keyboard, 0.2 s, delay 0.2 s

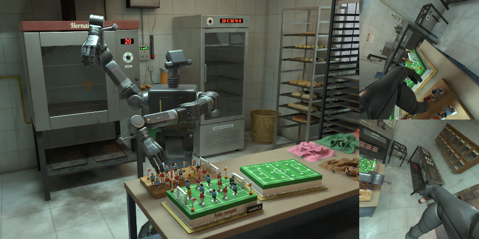R -419 167 1681, 0 100 0, -12 0 -99, 96, tips 15 -12 123, 21 106 124, 4 106 125, -13 107 122, -28 104 102. L -113 621 1430, 31 94 15, -44 0 90, 53, tips 15 -12 124, 24 -78 126, 6 -82 125, -10 -40 66, -21 -39 60. Base. Camera 756, 0 26 96, 100 1 0

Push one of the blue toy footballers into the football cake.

L> f7 x25 thumb 0 -3 0 index 0 3 0
